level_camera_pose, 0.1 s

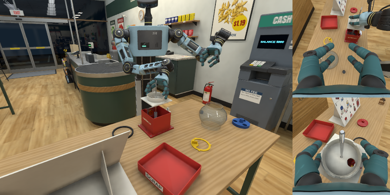R 51 287 747, -38 59 -71, -88 0 47, 91, tips 19 -54 131, 19 54 131, -19 59 130, -19 -58 130. L 357 133 853, -56 68 -47, -65 0 76, 33, tips 19 25 131, 19 -25 131, -19 -25 131, -19 25 131. Base. Camera 519, 0 38 92, 100 1 0
R513572437462559429412500547091t500500500i500500500m500500500r500500500 L589533463444568453435500576033t500500500i500500500m500500500r500500500 B500500500

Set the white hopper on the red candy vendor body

R513581437462560429412500547091m500452498r500548498 Lt500499500
